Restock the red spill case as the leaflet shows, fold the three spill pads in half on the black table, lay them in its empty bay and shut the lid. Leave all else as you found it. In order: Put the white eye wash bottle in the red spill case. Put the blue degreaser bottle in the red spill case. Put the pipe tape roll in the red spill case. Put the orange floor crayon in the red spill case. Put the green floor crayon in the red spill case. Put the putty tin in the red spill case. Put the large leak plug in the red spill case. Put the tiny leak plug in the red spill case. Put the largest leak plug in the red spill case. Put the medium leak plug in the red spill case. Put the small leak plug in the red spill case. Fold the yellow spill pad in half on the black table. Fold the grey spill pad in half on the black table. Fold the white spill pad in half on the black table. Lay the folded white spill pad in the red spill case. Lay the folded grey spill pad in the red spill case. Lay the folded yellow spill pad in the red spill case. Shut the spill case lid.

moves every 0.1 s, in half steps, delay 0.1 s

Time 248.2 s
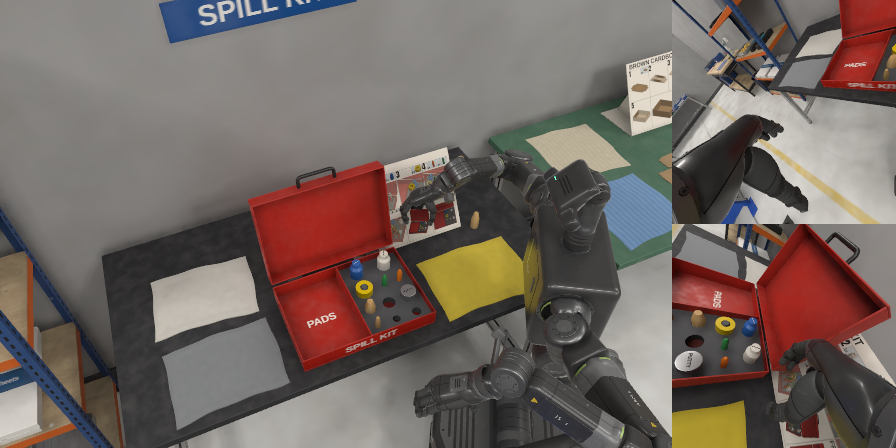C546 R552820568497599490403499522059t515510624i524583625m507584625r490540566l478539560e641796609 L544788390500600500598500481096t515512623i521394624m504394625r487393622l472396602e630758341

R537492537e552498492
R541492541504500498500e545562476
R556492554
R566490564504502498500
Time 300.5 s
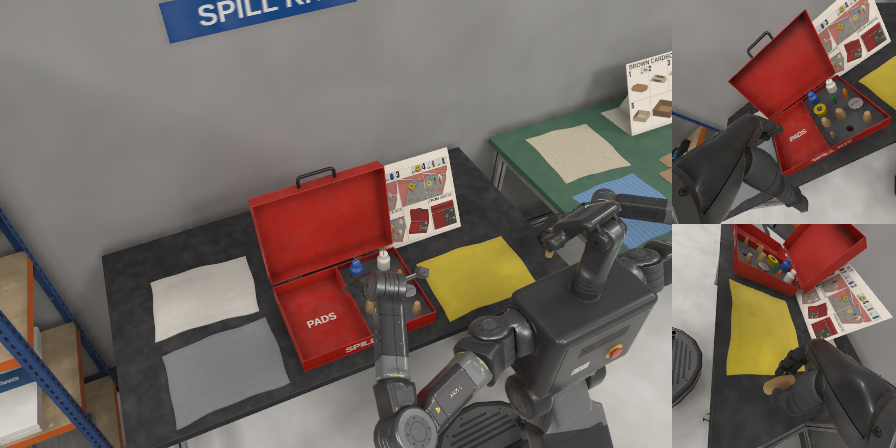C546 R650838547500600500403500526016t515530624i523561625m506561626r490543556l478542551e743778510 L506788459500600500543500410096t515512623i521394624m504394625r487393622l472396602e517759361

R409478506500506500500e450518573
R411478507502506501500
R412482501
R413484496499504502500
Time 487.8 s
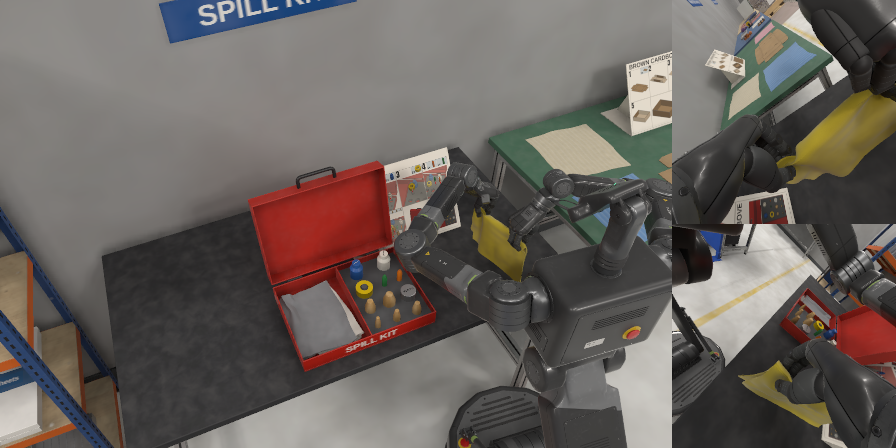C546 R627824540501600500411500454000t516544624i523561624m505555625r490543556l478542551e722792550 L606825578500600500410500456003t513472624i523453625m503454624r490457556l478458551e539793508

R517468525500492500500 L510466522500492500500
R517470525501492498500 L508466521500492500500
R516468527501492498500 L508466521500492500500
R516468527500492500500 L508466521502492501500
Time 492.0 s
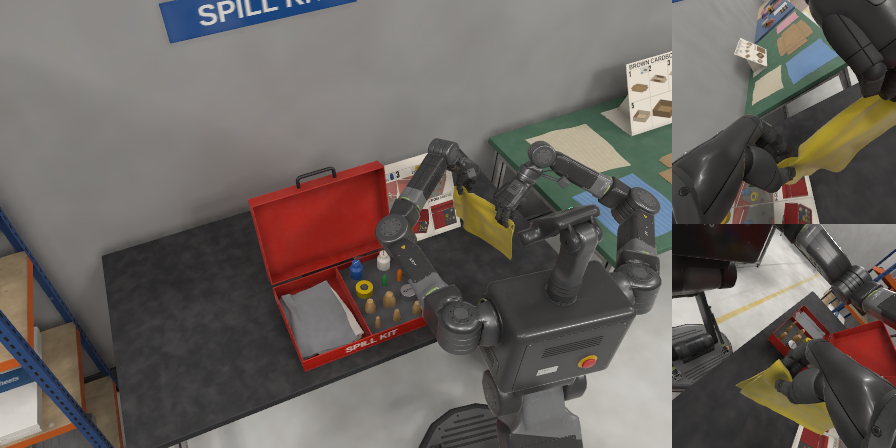C546 R608803539500600500417501444000t516544624i523561624m505555625r490543556l478542551e687782523 L583803576500600500417500445003t513472624i523453625m503454624r490457556l478458551e516777502

B482568485
B482571485
B482571485
B481572484
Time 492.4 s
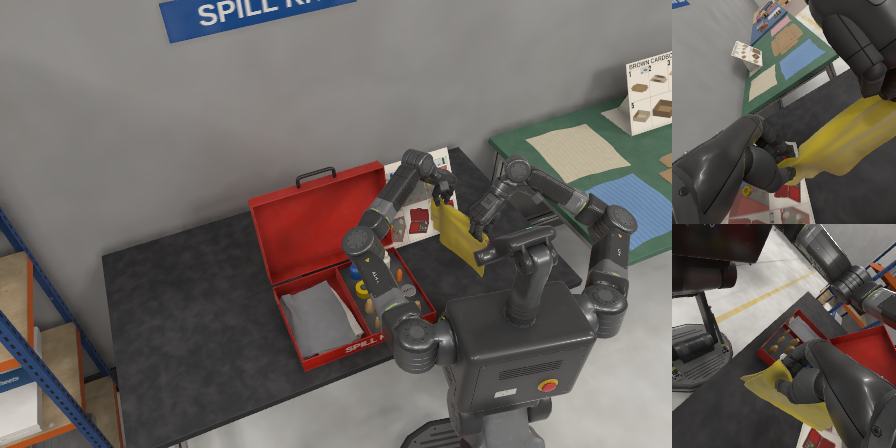C546 R582803524501600500414501449000t516544624i523561624m505555625r490543556l478542551e664782506 L559803562500600500414500449003t513472624i523453625m503454624r490457556l478458551e493777492

B481574484
B481574484
B481574484
B480573484
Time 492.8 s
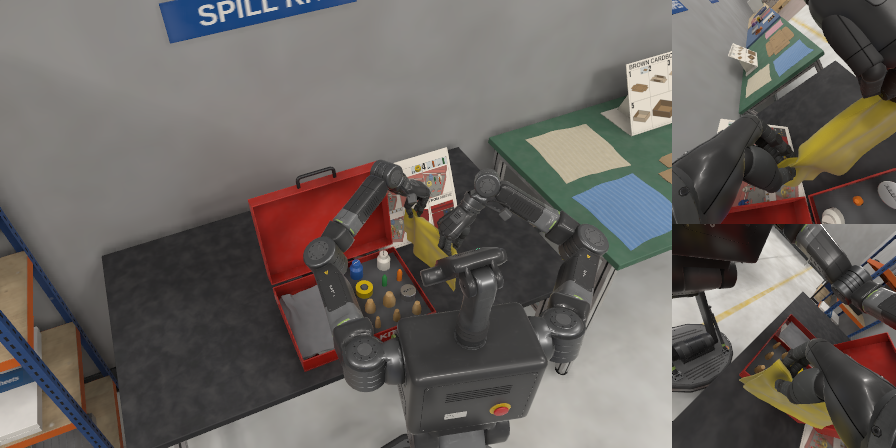C546 R558803511501600500412501453000t516544624i523561624m505555625r490543556l478542551e639782489 L537803550500600500412500453003t513472624i523453625m503454624r490457556l478458551e467777484

B481571485
B482569485
B483566486
B483563486
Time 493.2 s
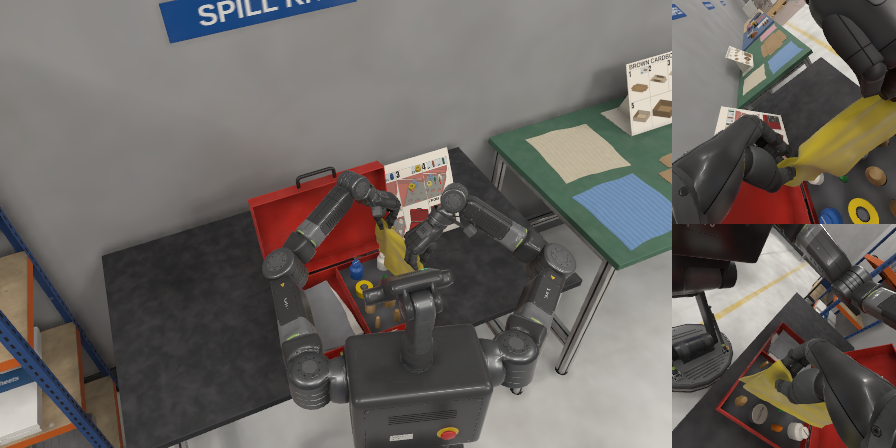C546 R537803500501600500410501456000t516544624i523561624m505555625r490543556l478542551e614782474 L517803541500600500410500456003t514472624i523453625m503454624r490457556l478458551e442777476

B484559487
B485556488
B487551489
B488545490
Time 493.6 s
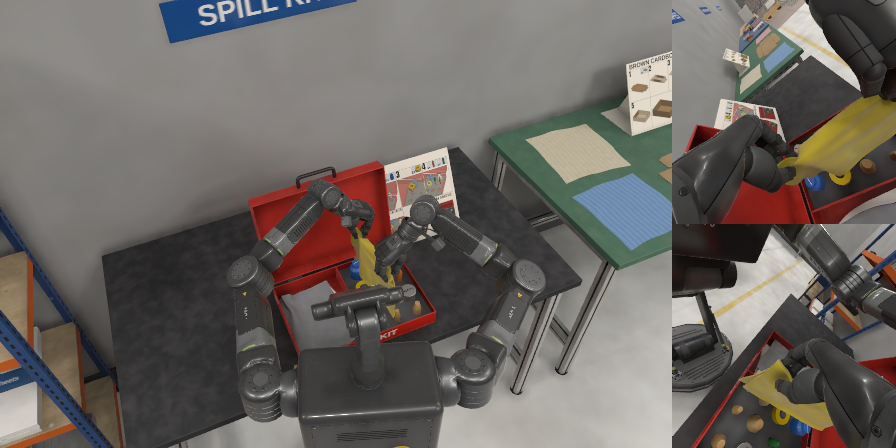C546 R514803491501600500408501460000t516544624i523561624m505555625r490543556l478542551e594782463 L496803532500600500408501460003t514472624i523453625m503454624r490457556l478458551e422777471

B489541491
B490536493
B492529494
B494523495
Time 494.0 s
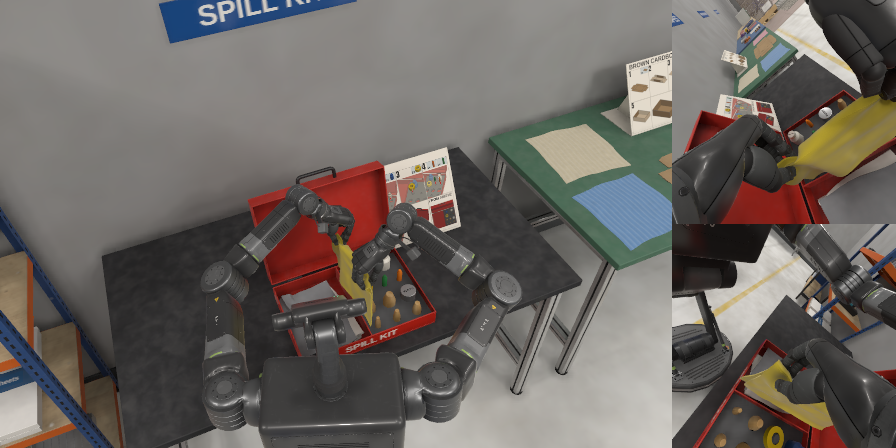C546 R503803486501600500408501462000t516544624i523561624m505555625r490543556l478542551e580782456 L485803528500600500408500462003t514472624i523453625m503454624r490457556l478458551e409777468

B495517496
B497511497
B499505499
hold
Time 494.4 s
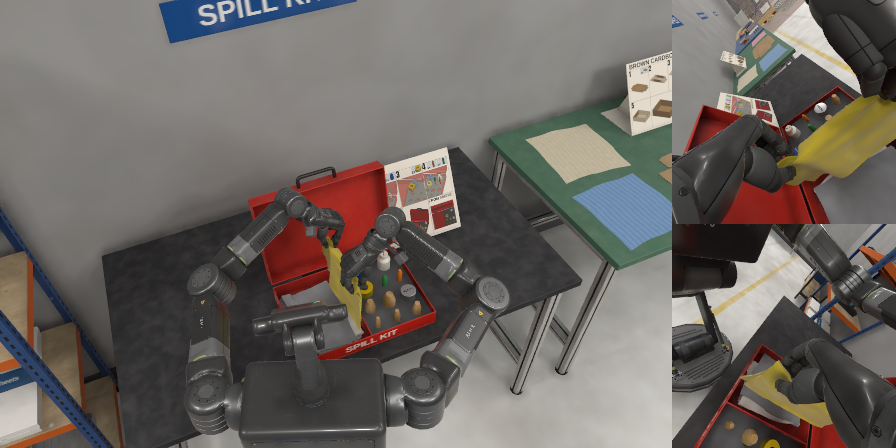C546 R497803484501600500407501463000t516544624i523561624m505555625r490543556l478542551e575782453 L480803526501600500407501463003t514472624i523453625m503454624r490457556l478458551e404777467

hold
hold
hold
hold
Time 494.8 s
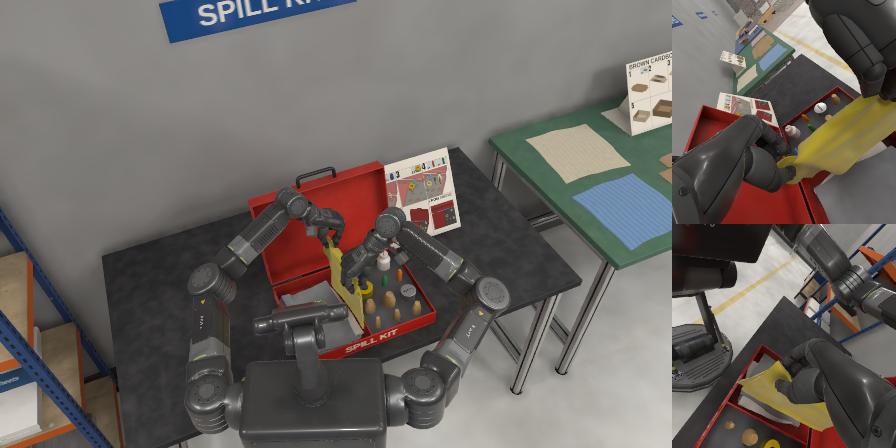C546 R498803484501600500407501463000t516544624i523561624m505555625r490543556l478542551e576782454 L481803526500600500407500463003t514472624i523453625m503454624r490457556l478458551e404777467

hold
hold
hold
hold
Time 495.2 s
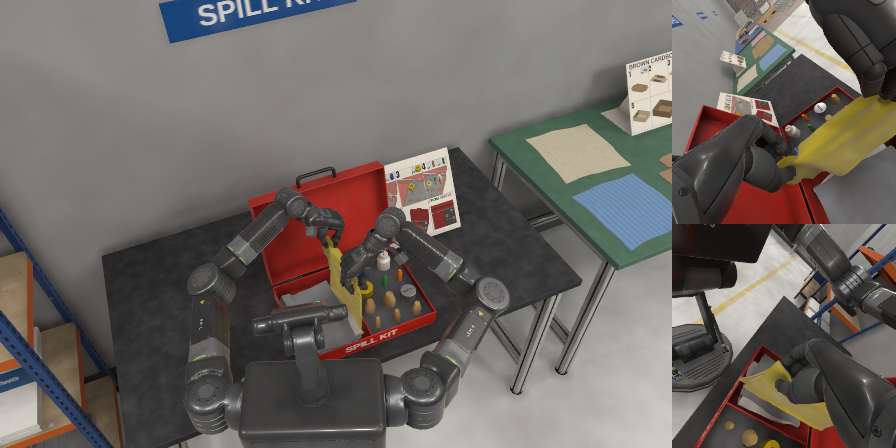C546 R498803484501600500407501463000t516544624i523561624m505555625r490543556l478542551e576782453 L481803526500600500407500463003t514472624i523453625m503454624r490457556l478458551e404777467

hold
hold
hold
hold
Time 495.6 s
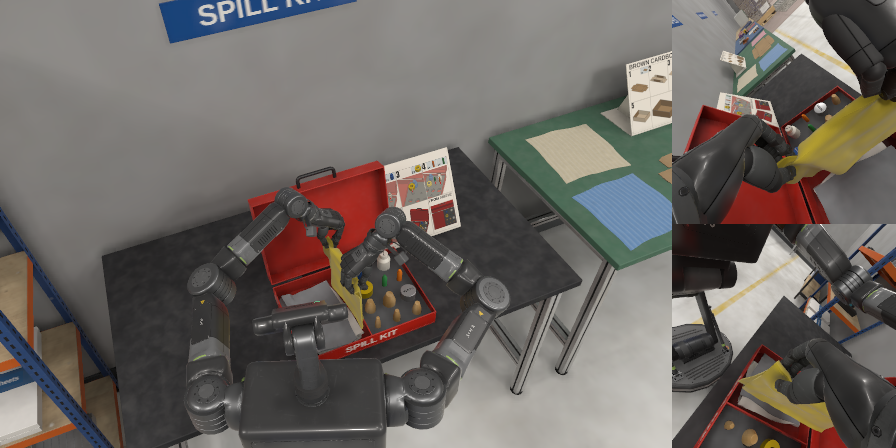C546 R498803484501600500407501463000t516544624i523561624m505555625r490543556l478542551e576782453 L481803526500600500407500463003t514472624i523453625m503454624r490457556l478458551e404777467

hold
hold
R498502500 L500502500
R500506502 L500506502
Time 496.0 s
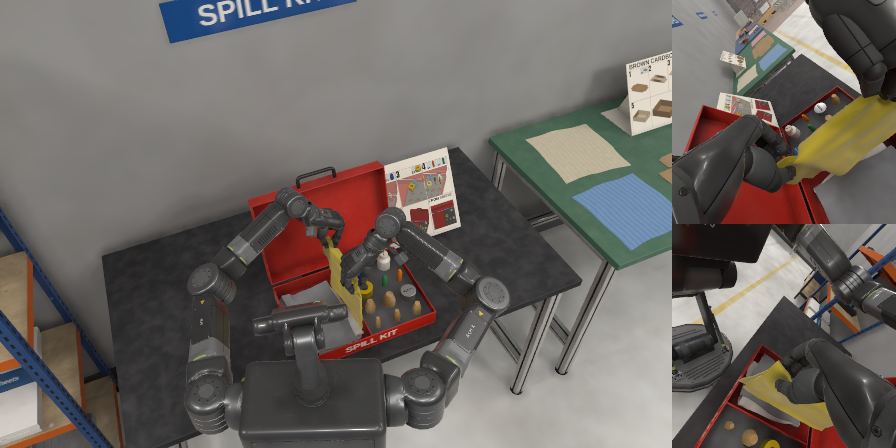C546 R498803484501600500407501463000t516544624i523561624m505555625r490543556l478542551e576782453 L481803526500600500407500463003t514472624i523453625m503454624r490457556l478458551e404777467

R501512506 L501512506
R500516510 L502518511
R500524514 L506524513
R501528516 L506528515
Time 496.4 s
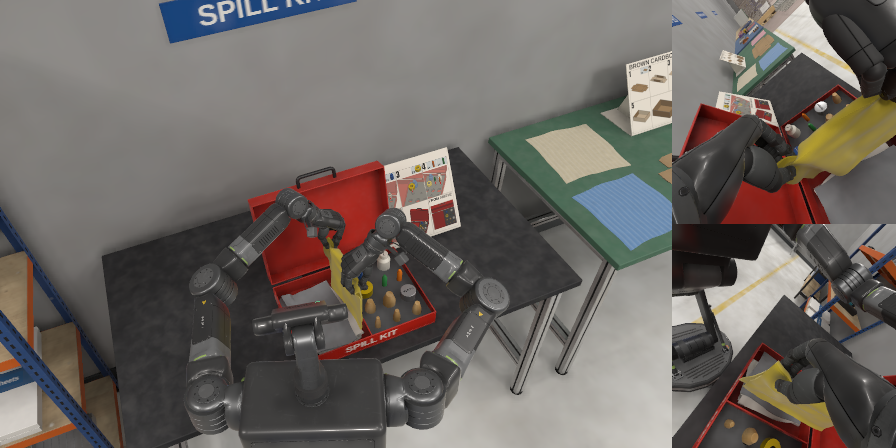C546 R498807486501600500407501463000t516544624i523561624m505555625r490543556l478542551e575784454 L482807528500600500407500463003t514472624i523453625m503454624r490457556l478458551e406778467

R501530518 L507528517
R501528518 L505530519
R501528518 L507530517
R501530516 L505530517
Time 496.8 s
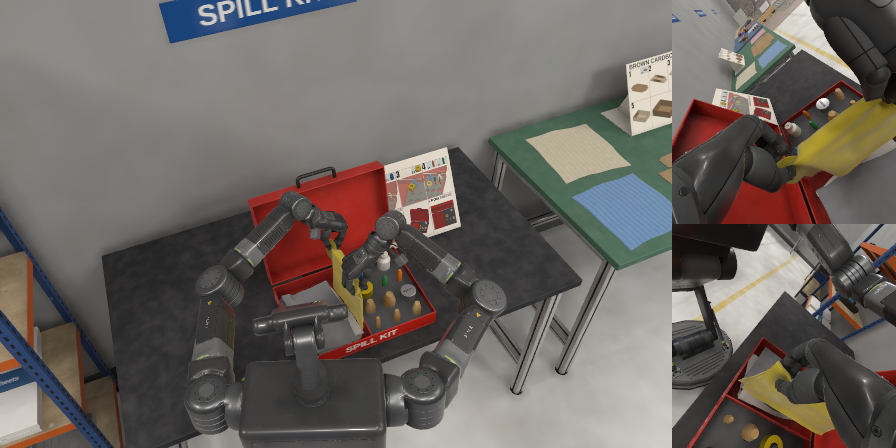C546 R499812490501600500407501463000t516544624i523561624m505555625r490543556l478542551e574786454 L483812531500600500407500463003t514472624i523453625m503454624r490457556l478458551e410781468

R500532514 L506530515
R500532510 L504532513
R499532504 L503534507
R500536500 L502534502
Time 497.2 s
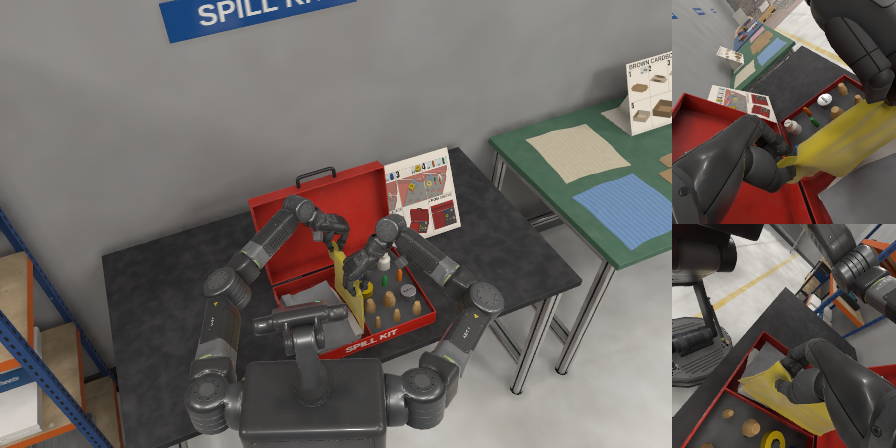C546 R499818493501600500407501463000t516544624i523561624m505555625r490543556l478542551e573789454 L484819535500600500407500463003t514472624i523453625m503454624r490457556l478458551e414783468

R498536498 L500536498
R498536498 L498536498
R498536498 L498536498
R498534498e503512494 L498536498
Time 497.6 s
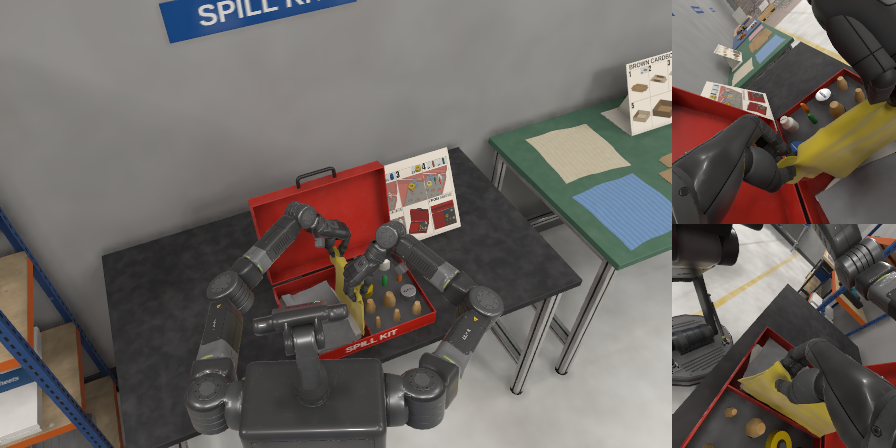C546 R499826493501600500407501463000t516544624i523561624m505555625r490543556l478542551e573793453 L485826535500600500407500463003t514472624i523453625m503454624r490457556l478458551e415787467

R495532495500500502500e501510496 L498536498
R487526494 L496534497
R477518490 L489528494
R468512487 L477520490
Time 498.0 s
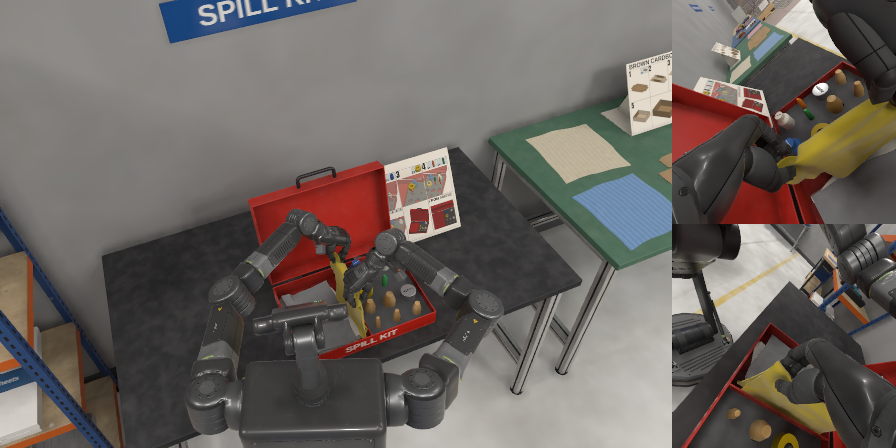C546 R498832492500600500407500463000t516544624i523561624m505555625r490543556l478542551e573795452 L485833535500600500407500463003t514472624i523453625m503454624r490457556l478458551e414791466

R464508484 L468512487
R462508484 L464508484e460508498
R464510484 L462506484
R468514487 L464506484
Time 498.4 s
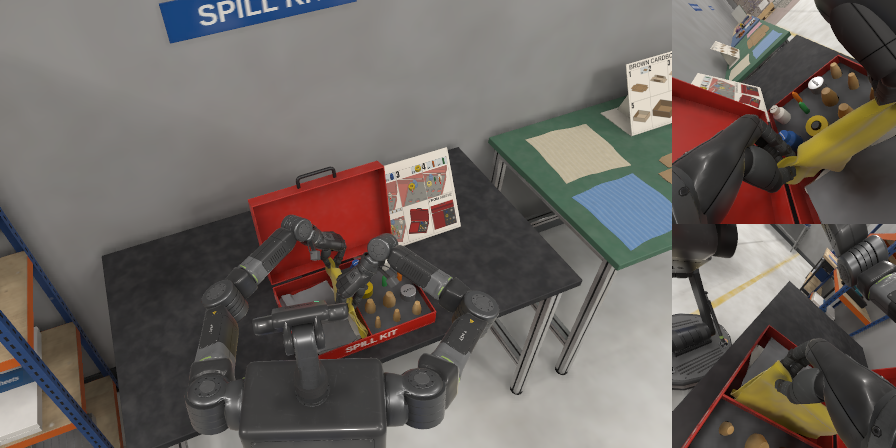C546 R491834490500600500407500463000t516544624i523561624m505555625r490543556l478542551e570797454 L478836532500600500407500463003t514472624i523453625m503454624r490457556l478458551e406793465

R472520487500500498500 L466510486
R474524488 L468516487
R476526488502500498500 L470522487
R476526488502500498500 L472524487500500498500
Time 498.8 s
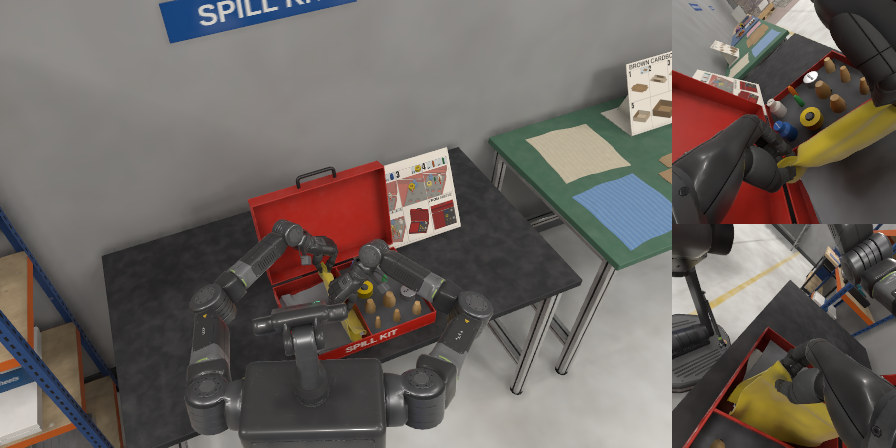C546 R486838488501600500407501463000t516544624i523561624m505555625r490543556l478542551e568799454 L473839530500600500407500463003t514472624i523453625m503454624r490457556l478458551e400796463

R476526488 L474526488
R475528490500500498500 L474528488500500498500
R475528490500500498500 L474526488500500498500
R475526490502500498500 L476526488501500496500
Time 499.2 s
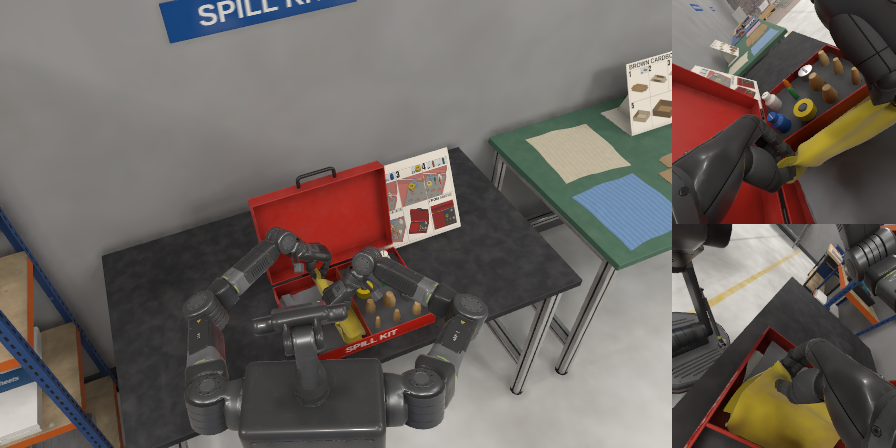C546 R481845486502600501407502463000t516544624i523561624m505555625r490543556l478542551e565802455 L467845528502600501407502463003t514472624i523453625m503454624r490457556l478458551e395800461

R478526488502500498500 L476526488
R478526488502500498500e485506506 L476528488
R476526488500500498500 L474526488502500498500
R477526490500500498500 L473526490
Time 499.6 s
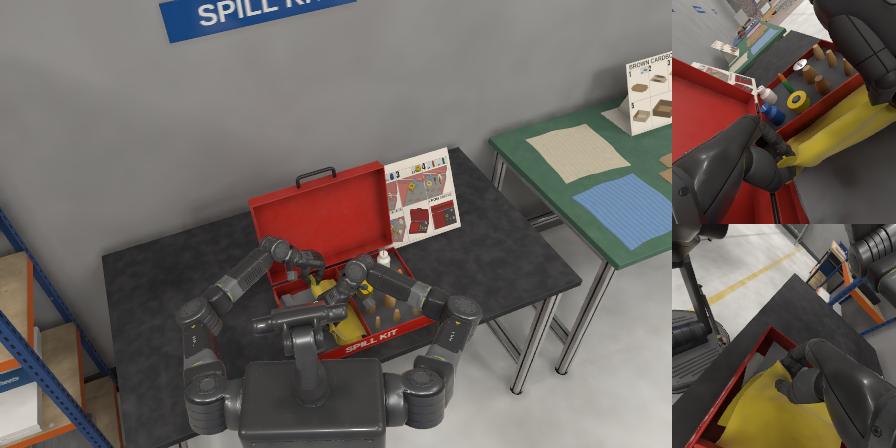C546 R477849484503600502407504463000t516544624i523561624m505555625r490543556l478542551e562804456 L463850526503600501407503463003t514472624i523453625m503454624r490457556l478458551e390803458

R476526488500500498500 L474526488503502496500
R476528488502500498500 L475526490
R478526488502500498500 L476526488500500498500
R479526491502500498500 L476526488500500498500
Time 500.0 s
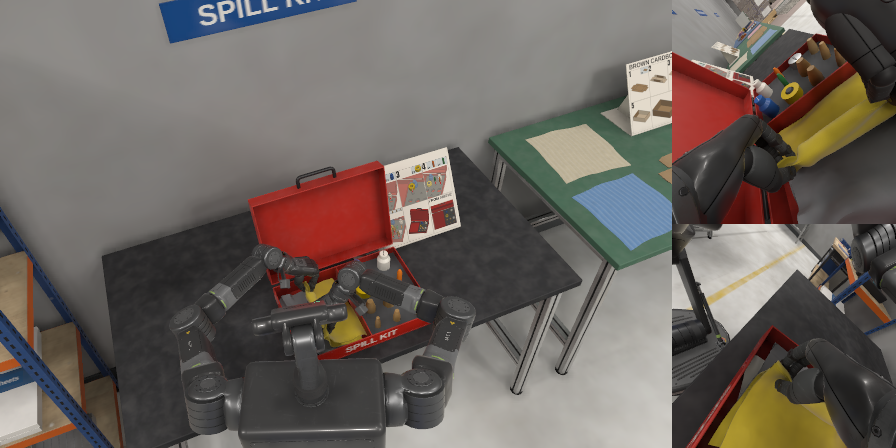C546 R472856482505600502407505463000t516544624i523561624m505555625r490543556l478542551e558806456 L458856524505600502407505463003t514472624i523453625m503454624r490457556l478458551e386807455

R479522491500500498500 L478524488
R483520491 L481518491500500498500
R487514492500500498500 L487512494e491502494
R493510495 L491508494e492498497
